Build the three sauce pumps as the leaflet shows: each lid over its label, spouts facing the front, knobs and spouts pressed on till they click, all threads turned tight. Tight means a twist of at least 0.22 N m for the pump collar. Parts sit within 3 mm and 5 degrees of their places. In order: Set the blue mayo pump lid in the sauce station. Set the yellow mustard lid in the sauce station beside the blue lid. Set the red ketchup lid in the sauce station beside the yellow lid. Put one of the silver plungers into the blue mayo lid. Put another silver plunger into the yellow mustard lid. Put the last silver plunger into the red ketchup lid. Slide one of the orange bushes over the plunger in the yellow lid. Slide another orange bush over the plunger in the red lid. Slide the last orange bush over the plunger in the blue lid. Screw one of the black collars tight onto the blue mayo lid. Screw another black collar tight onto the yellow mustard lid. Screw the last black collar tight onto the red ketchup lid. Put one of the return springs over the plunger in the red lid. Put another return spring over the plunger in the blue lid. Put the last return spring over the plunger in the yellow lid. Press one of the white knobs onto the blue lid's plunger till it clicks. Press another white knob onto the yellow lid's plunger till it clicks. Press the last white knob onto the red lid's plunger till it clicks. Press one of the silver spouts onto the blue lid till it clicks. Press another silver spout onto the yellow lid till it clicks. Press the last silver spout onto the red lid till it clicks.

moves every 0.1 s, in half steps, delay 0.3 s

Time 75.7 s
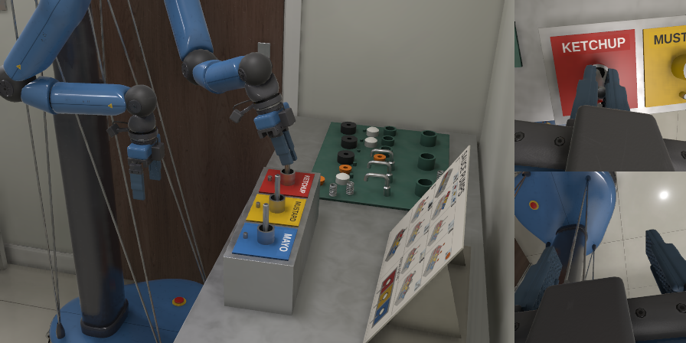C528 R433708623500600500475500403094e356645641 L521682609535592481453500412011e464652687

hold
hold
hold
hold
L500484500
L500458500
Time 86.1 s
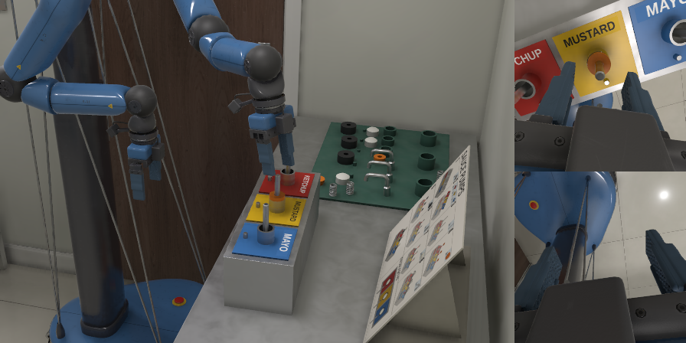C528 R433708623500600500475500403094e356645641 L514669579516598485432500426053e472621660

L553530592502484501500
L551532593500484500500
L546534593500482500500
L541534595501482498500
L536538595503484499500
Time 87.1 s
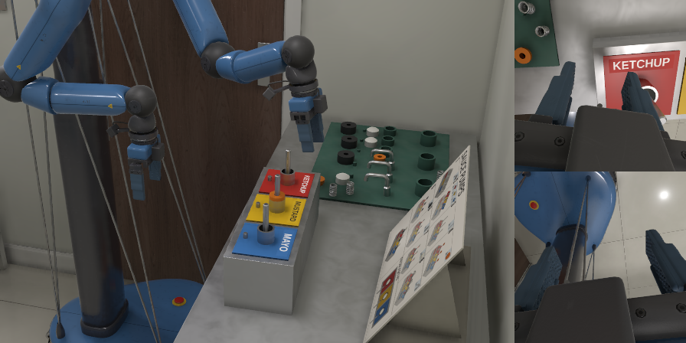C528 R433708623500600500475500403094e356645641 L536680625519598490456500410053e477647687

L509560588500486500500
L508564586500488500500
L510572576502490501500
L512576563502490501500
L511568541
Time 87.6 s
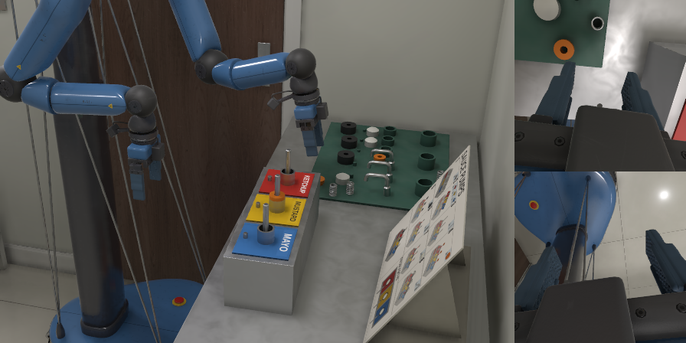C528 R434708623500600500475500403094e356645641 L540696651520598493469499405053e471657705

L508552520501496498500
L506528505
hold
hold
hold
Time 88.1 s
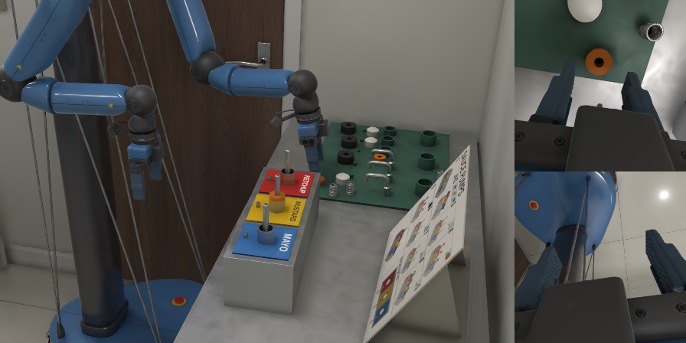C528 R434708623500600500475500403094e356645641 L543713663520598495475500403053e467661713

L503520499
L507542499
L510546498
L508536497500502500460
L504522497500502500460
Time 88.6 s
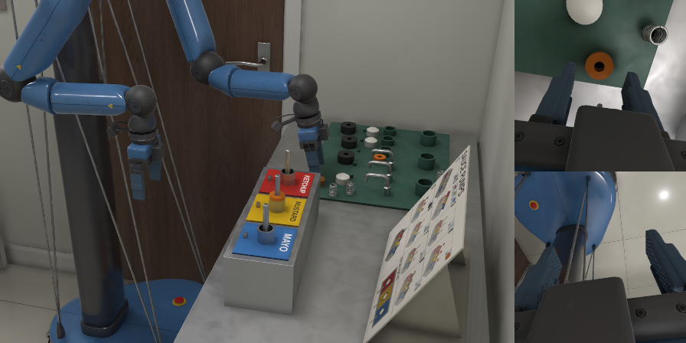C528 R433708623500600500475500403094e356645641 L543715663520598495475500403053e467661713

L500510500498500499460
L500502500
L500498500500500500460
L500498500500500500490
L500500500500500500490
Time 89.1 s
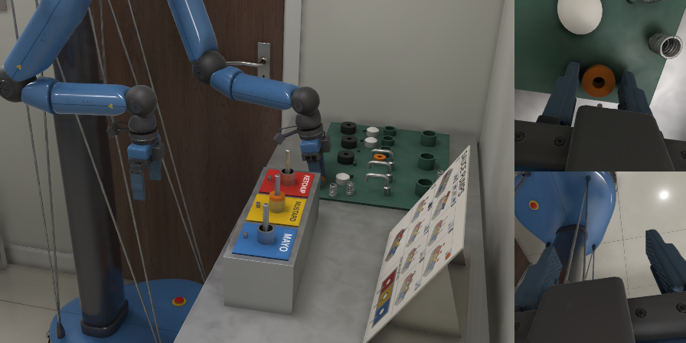C528 R434708623500600500475500403094e356645641 L545724662520598494474500403038e468660712

L500500500500500500490
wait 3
L500484500
L498466499
L495446491
L492432476502502501500
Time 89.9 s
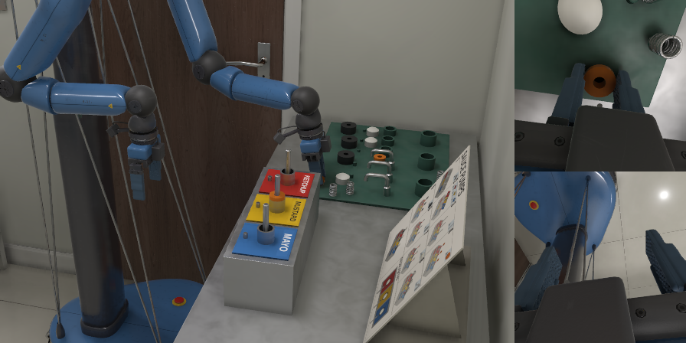C528 R433708623500600500475500403094e356645641 L545724662520598494474500403034e468660712

L482428454502504501500
L474428434500506500500
L470430424500508500500
L468430423500510500500
L469428425500510500500
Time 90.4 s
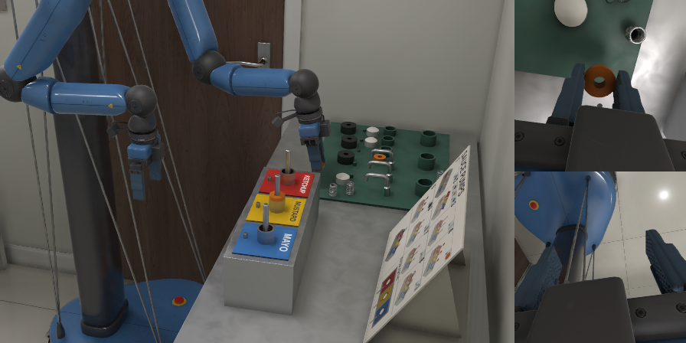C528 R434708623500600500475500403094e356645641 L543709657520598494473500404034e469660710

L471428426500508500500
L473426427499508497500
L473428427497510496500
L471426426497510496500
L468426427498508499500
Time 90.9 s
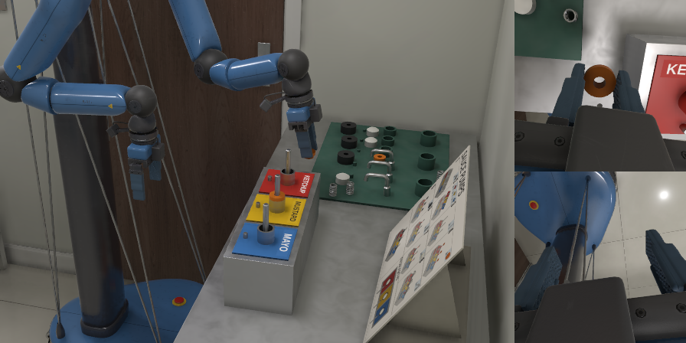C528 R434708623500600500475500403094e356645641 L534689636520598493465501406034e471654697

L467426435501508503500
L465432443503508504500
L470460457501506503500
L477494469500504504500
L487524485501504503500
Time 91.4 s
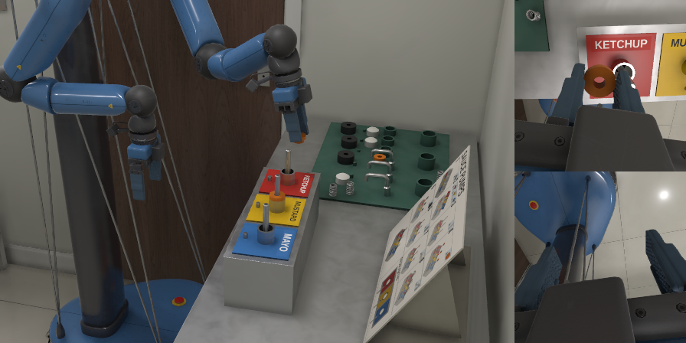C528 R433708623500600500475500403094e356645641 L526669616521597490457500410034e473645683

L495538496
L500528500
hold
hold
hold
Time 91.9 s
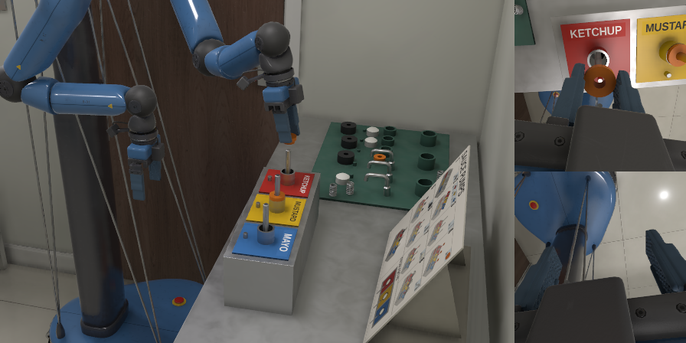C528 R433708623500600500475500403094e356645641 L521668609519598491453501412034e472642678

L497502501
L497506501499498502500
L497512501
L500520500
L500530500
L500538500
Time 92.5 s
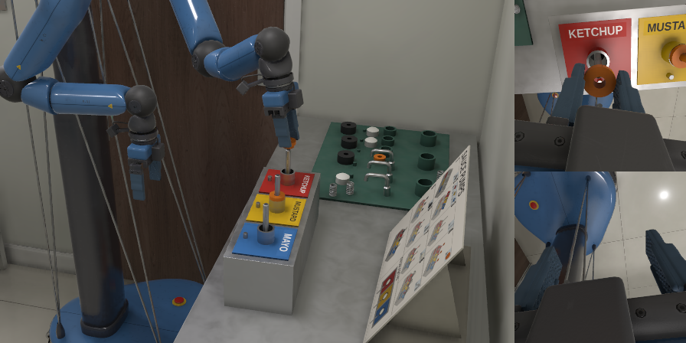C528 R433708623500600500475500403094e356645641 L520670609518598491454500411034e472643679

L500550500
L500558500
L499550502
L499534502
L500516500
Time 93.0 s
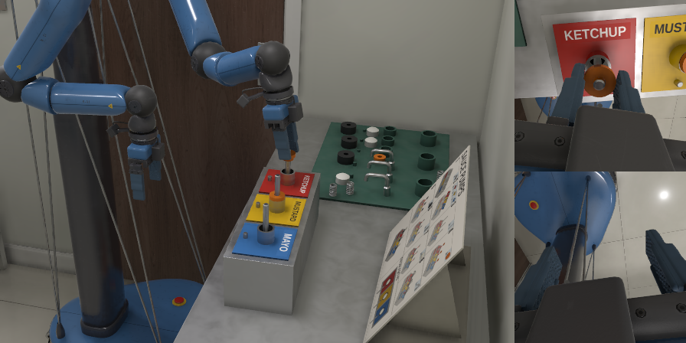C528 R434708623500600500475500403094e356645641 L520678609518598491454500411034e471645681

L500504500
hold
hold
L500498500500500500514
hold
hold
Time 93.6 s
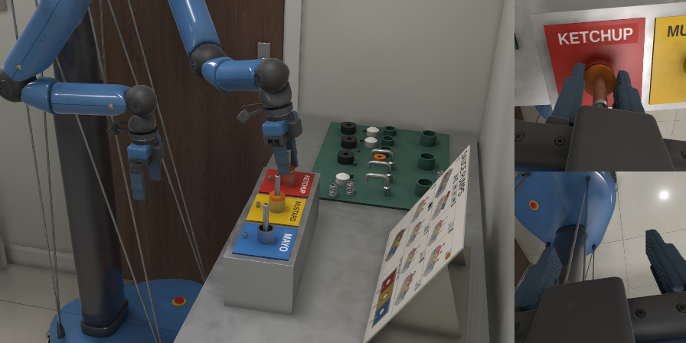C528 R433708623500600500475500403094e356645641 L520688609518598490454500411034e470646682

hold
hold
hold
L500484500
L500456500
L500428500500500500505
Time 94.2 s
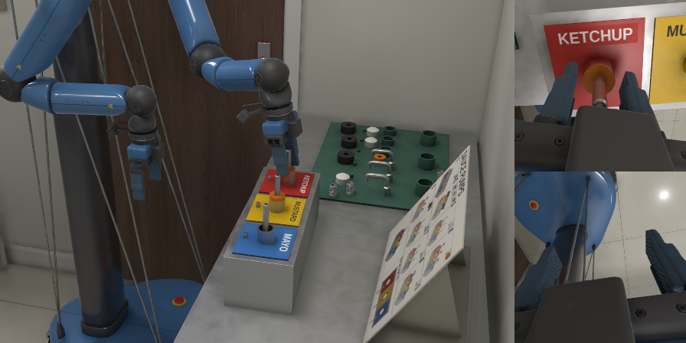C528 R434708623500600500475500403094e356645641 L520688609518598490454500411048e470646682

L499410502
L506420514500496500500
L518448537500490500500
L529484560500482500500
L538516583500474500500
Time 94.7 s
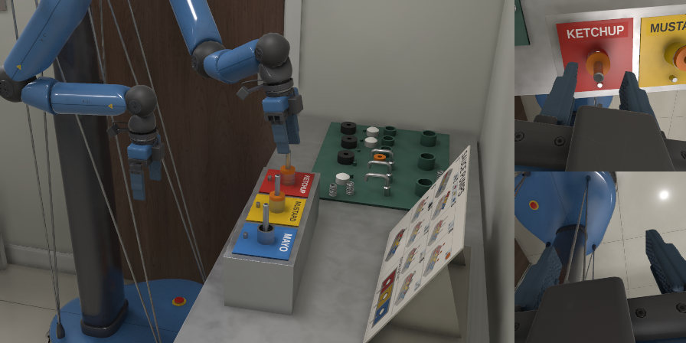C528 R433708623500600500475500403094e356645641 L520671609518598490454499411048e471644680

L542536593500470500500
L541542595501470498500
L542542593501468498500
L542540593502468501500
L541536595502468501500
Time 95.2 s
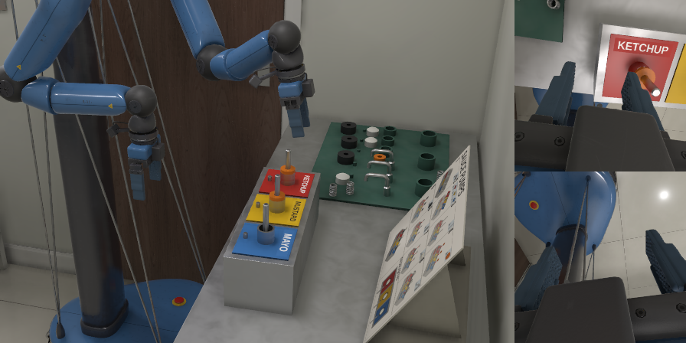C528 R434708623500600500475500403094e356645641 L530672629520598494475499403053e474649688

L540534597500466500500
L540534597500466500500
L539532599502466501500
L539530599502466501500
L540532597500466500500
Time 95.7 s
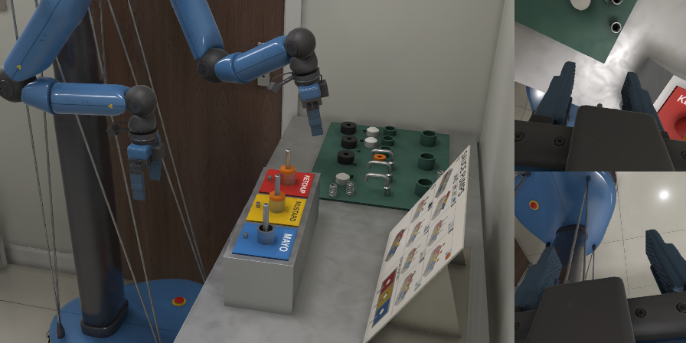C528 R433708623500600500475500403094e356645641 L540681653521598500503499400053e473656702

L540532597500466500500
L540532597500468500500
L540532597503468499500
L540532597503468499500
L538532596500470500500
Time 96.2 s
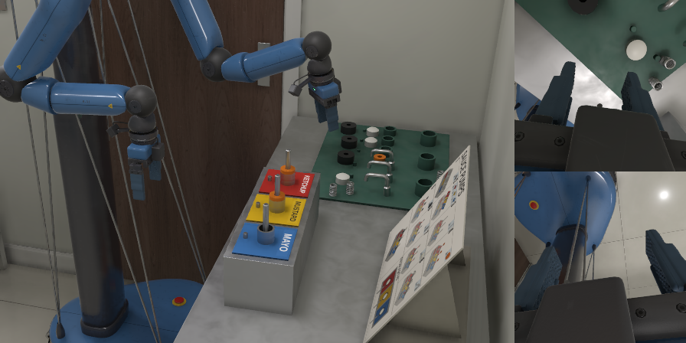C528 R433708623500600500475500403094e356645641 L552691683519598507538499407053e474659713

L539532594500470500500
L535528584501474498500
L527520564501480498500
L516512541500488500500
hold
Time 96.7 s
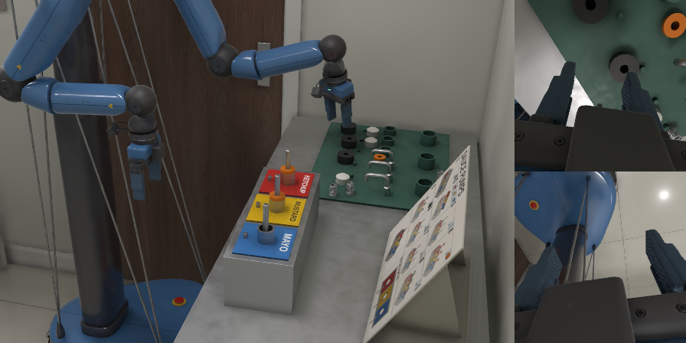C528 R434708623500600500475500403094e356645641 L563701709515598512563500422053e478658721

hold
L499498497503500499500
L500500500
hold
B502496498
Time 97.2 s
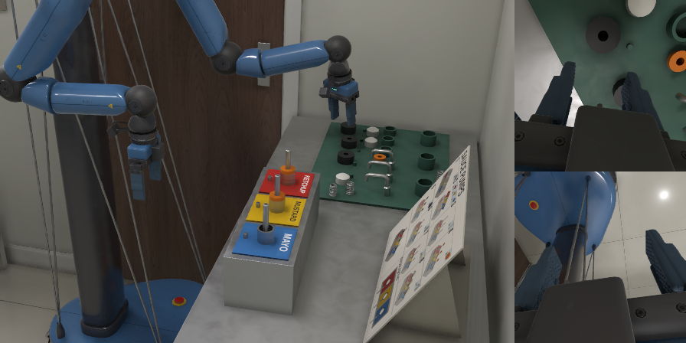C528 R433708623500600500475500403094e356645641 L566703717515598514569500427053e480658724

B506485493
B511471487
B515459481
B517452478
B518450477
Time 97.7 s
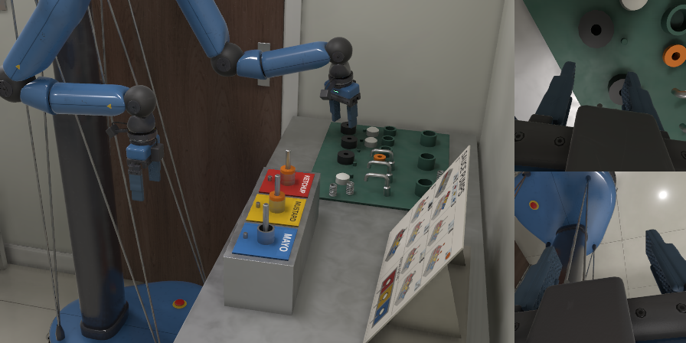C528 R433708619500600499473499404094e356645639 L567703711515598513568500426053e481658720

B517453478
B514463482
B509476488
B504490495
hold
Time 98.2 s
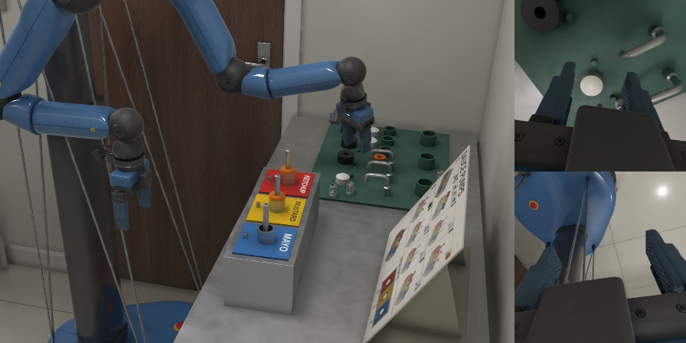C528 R430709587500600500465500406094e354645617 L571703668516598514561501421053e486658688

hold
hold
hold
L499498493500500500500
hold
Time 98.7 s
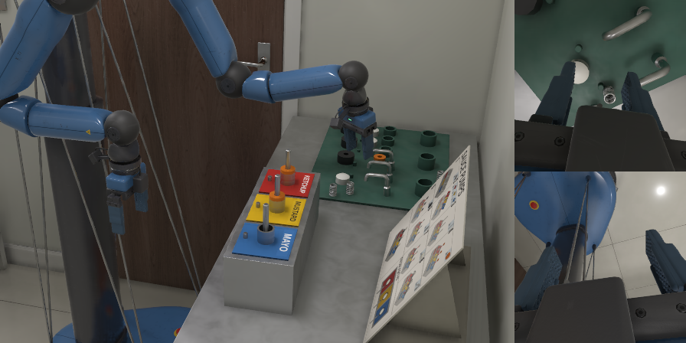C528 R429708585500600499464499407094e354645611 L571703664516598512560500420053e486658680

hold
hold
hold
L511502523500494500500
L524502547500488500500
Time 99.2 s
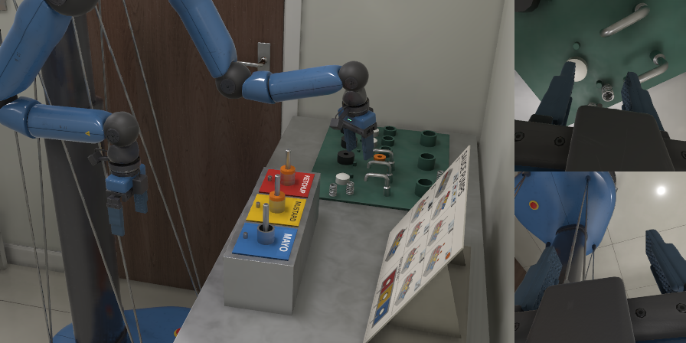C528 R429708584500600500464500407094e354645611 L571703662516598513560500420053e486658679

L537504567500482500500
L544506579501476498500
L546508589501474498500
L543506590503476499500
L540504579504478497500
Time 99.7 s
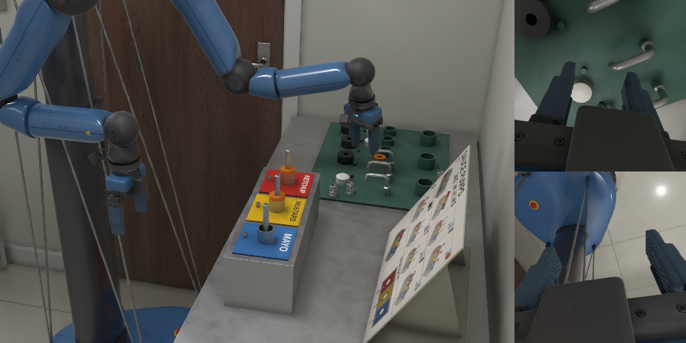C528 R429708584500600500464500407094e354645611 L577704674515598514569500427053e490656682

L536504564502478496500
L527512535500480500500
L521522508497484501500
L513532500497490501500
L508536502
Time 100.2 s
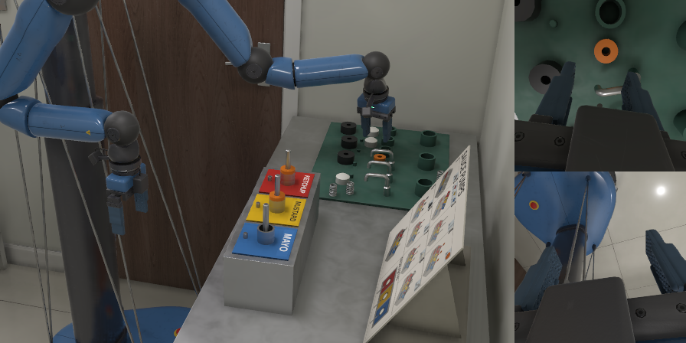C528 R429708584500600500464500407094e354645611 L589706695512597518583500445053e500650688

L504524502500498500500
hold
hold
hold
L501524503
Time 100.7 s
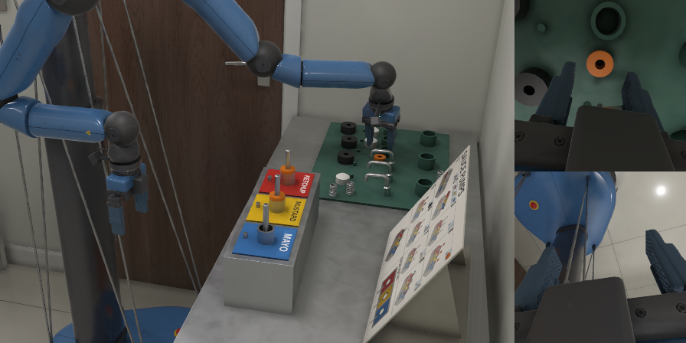C528 R429708584500600500464500407094e354645611 L591713696510598518587500450053e506646689

L504546506
L505548509
L504536506501500498460
L503522504501500498460
L500510500500500500460
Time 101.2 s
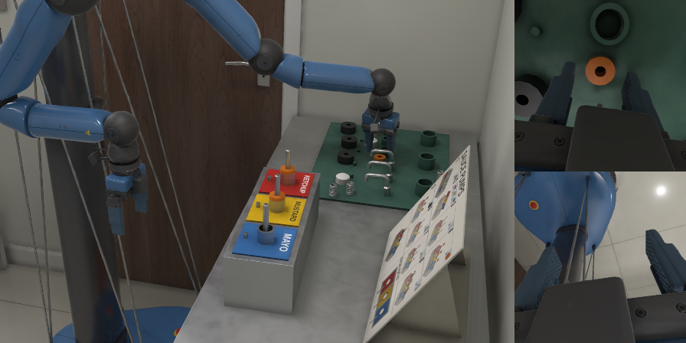C528 R429708584500600500464500407094e354645611 L592720696510598518587500450053e507645689

L500500500500500500460
L500498500498500499464
hold
L500500500500500500500
hold
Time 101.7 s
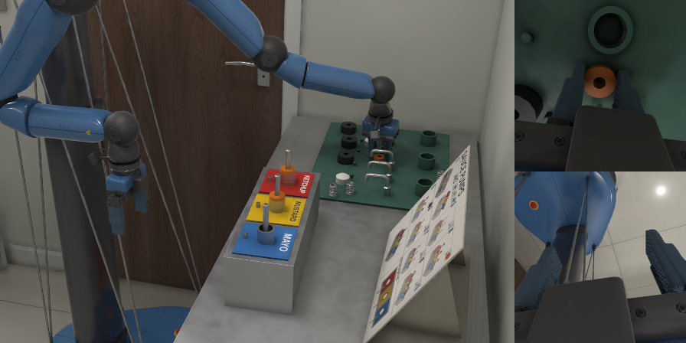C528 R429708584500600500464500407094e354645611 L592724697510598518587500450033e510643689

hold
hold
L500484500
L500466500
L494446499500504500500
L486430498502508501500
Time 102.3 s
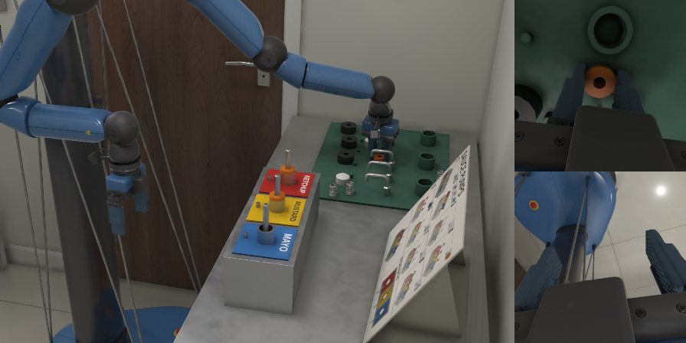C528 R429708584500600500464500407094e354645611 L592724697510598518587500450033e510643690

L473418487503514499500
L461414475503520499500
L452422457503524499500
L449434440503524499500
L448452424502522501500
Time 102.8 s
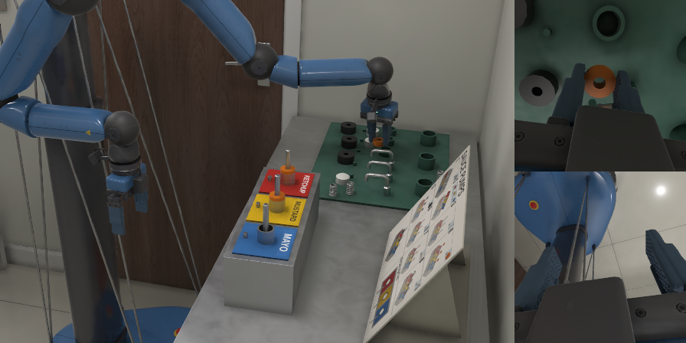C528 R429708584500600500464500407094e354645611 L589708696513598518583499445033e502649689

L450464414501522503500
L453474409501520503500
L455480405499516502500
L456484403499516502500
L456486403499516502500
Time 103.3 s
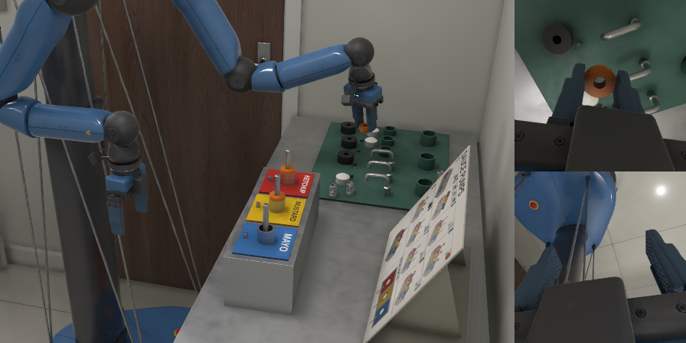C528 R429708584500600500464500407094e354645611 L577692681517597517571499430033e490656684

L458488402499514502500
L458490402500514500500
L460492403500514500500
L460492403499514502500
L458490402499514502500
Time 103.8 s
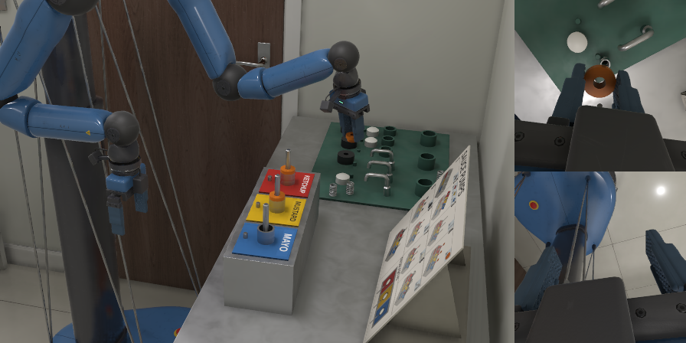C528 R429708584500600500464500407094e354645611 L563687652519597514558500419033e484658675

L458488402498514499500
L460488403498514499500
L459486405500514500500
L456484406500516500500
L455482405498516499500
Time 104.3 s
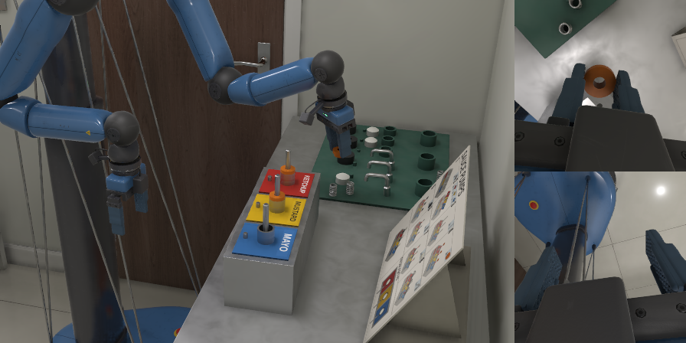C528 R429708584500600500464500407094e354645611 L552684625521597511546500411033e482656665

L454480407498514499500
L453476409500514500500
L450472410500516500500
L449470411499516502500
L449468413499514502500
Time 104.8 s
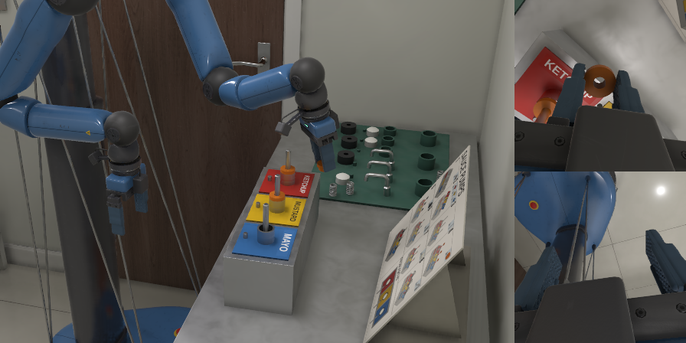C528 R429708584500600500464500407094e354645611 L540680599523597508534500406033e480651652

L448464415499514502500
L444462418499514502500
L444464418499514502500
L442466417498514504500
L441470419498514504500
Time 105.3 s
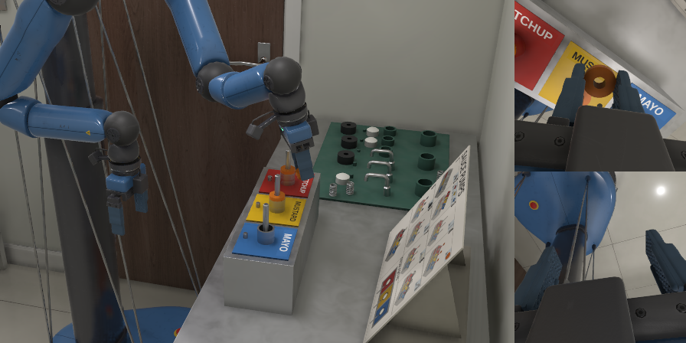C528 R429708584500600500464500407094e354645611 L526671574523597505520501402033e477643637

L446486428499514502500
L455504441499512502500
L472524466
L490536489497502501500
L499526497
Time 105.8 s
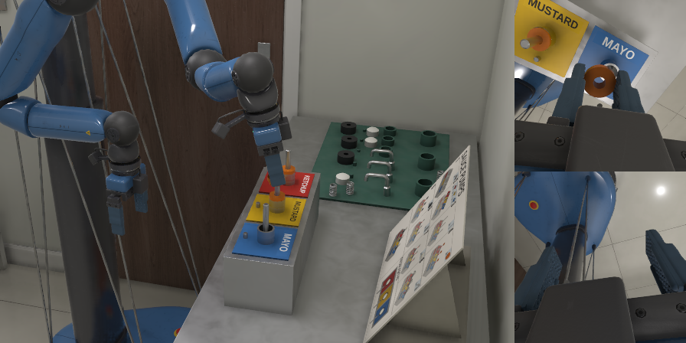C528 R429708584500600500464500407094e354645611 L510664552522598502507501400033e472630623

L502508501
hold
hold
L499510502
L499522502
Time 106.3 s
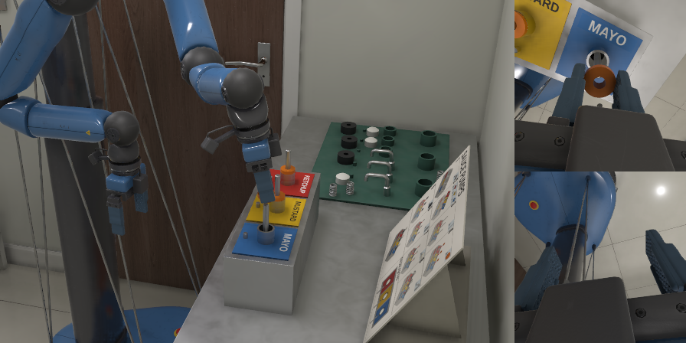C528 R429708584500600500464500407094e354645611 L506669547521598501504500400033e470629621

L500530500
L500536500
L500550500
L500560500
L500554500
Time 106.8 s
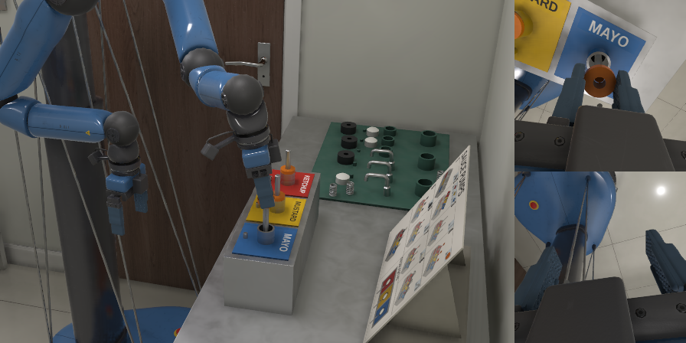C528 R429708584500600500464500407094e354645611 L506674547521598501504500400033e470630622

L499538502
L499520502
hold
hold
L500498500500500500515
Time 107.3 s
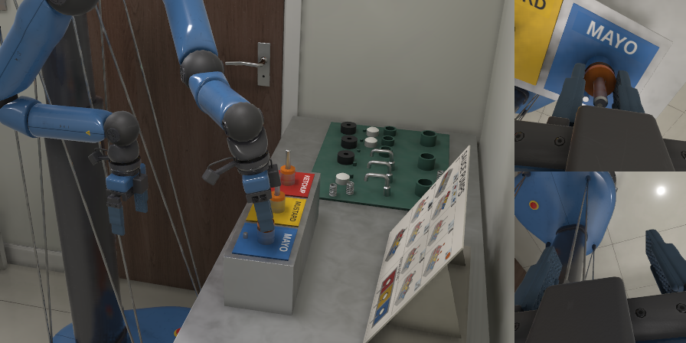C528 R429708584500600500464500407094e354645611 L506687547521598501504500400033e470631623

hold
hold
hold
hold
hold
L500496500
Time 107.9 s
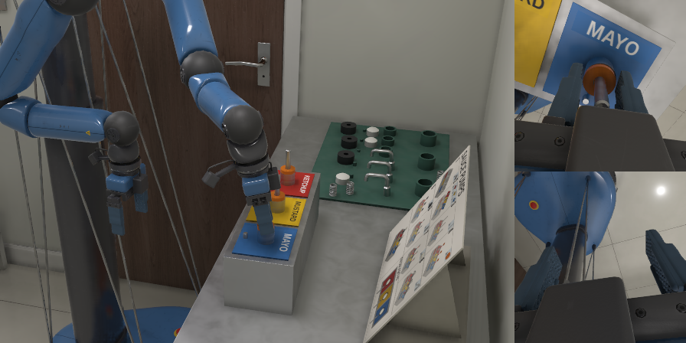C528 R429708584500600500464500407094e354645611 L506688547521598501504500400046e470632623

L500472500
L500444500500500500519
L500422500
L503414504
L511430519
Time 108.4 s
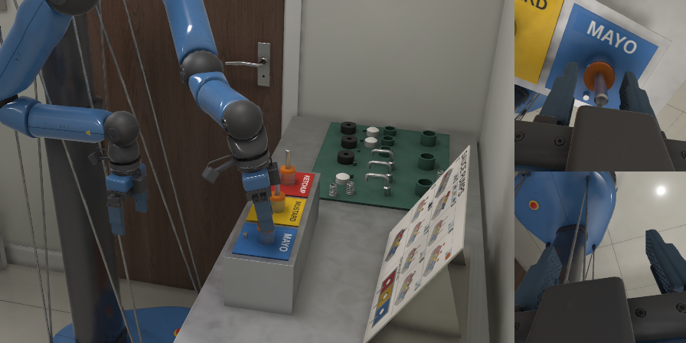C528 R429708584500600500464500407094e354645611 L506684547521598500504500400048e470632623

L523456540502502501500
L538488565502504501500
L548512581502504501500
L551526589502504501500
L549530588501504503500
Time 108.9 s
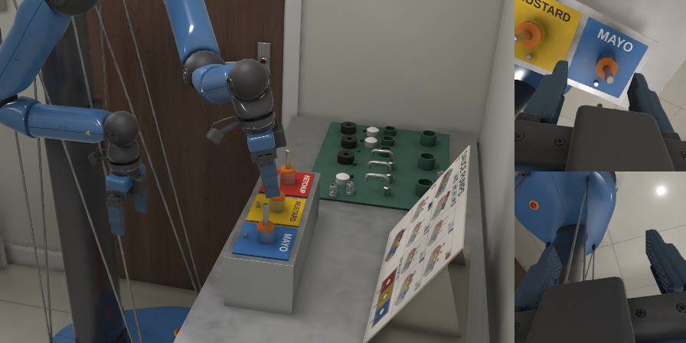C528 R429708584500600500464500407094e354645611 L510666553521598500502500400067e471632624

L547532587501504503500
L548532585501506503500
L547532587501506503500
L546530589501504503500
L543528590501504503500
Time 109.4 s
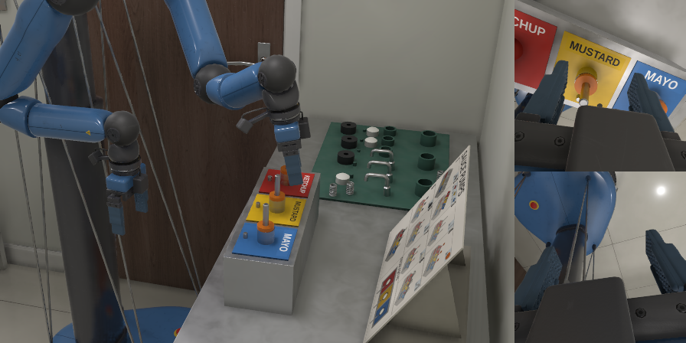C528 R429708584500600500464500407094e354645611 L522673575519598500499500400067e476645640

L543526590501506503500
L543524591500506504500
L541524591502506505500
L540522592502504505500
L540522592502504505500
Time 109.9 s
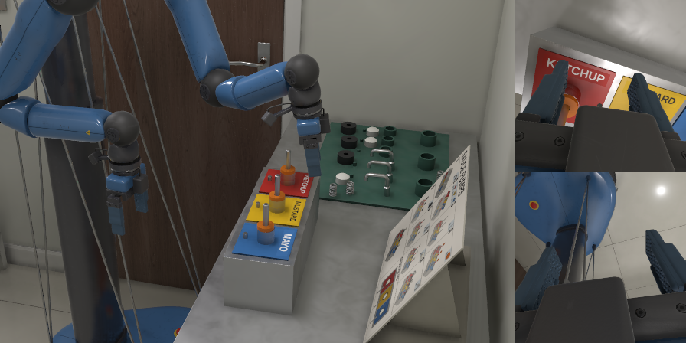C528 R429708584500600500464500407094e354645611 L536682602516599498492500400067e478654656

L537522593502506505500
L537522593502506505500
L536522595502506505500
L535520594502506505500
L532522595502504505500
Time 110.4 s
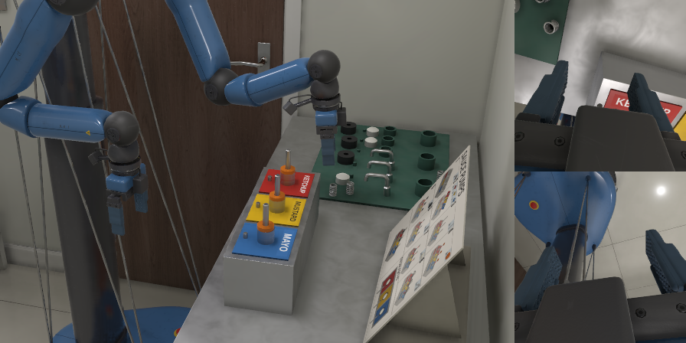C528 R429708584500600500464500407094e354645611 L547688628510599498487500401067e479658669

L532522595503504504500
L529520596501506503500
L528520598501506503500
L526522599503504504500
L524522598503504504500
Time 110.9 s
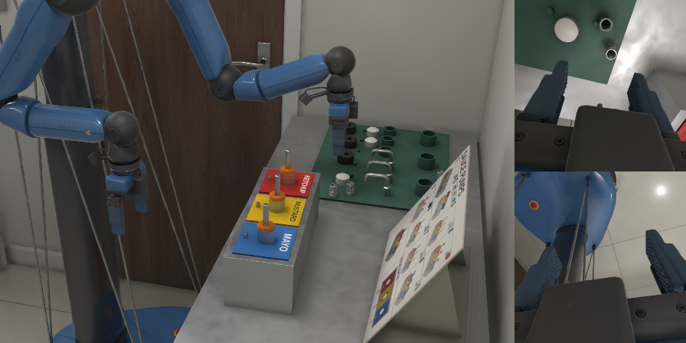C528 R429708584500600500464500407094e354645611 L556694654505600499482500402067e481660679

L525524596501504503500
L523528595501504503500
L520538592501504503500
L518546582502504501500
L512546554502502501500
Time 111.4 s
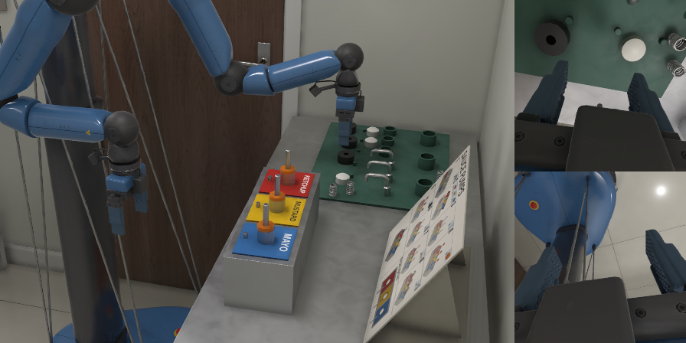C528 R429708584500600500464500407094e354645611 L563701681502600499477500403067e484659688

L505542527
L503524508
hold
L500500500
hold
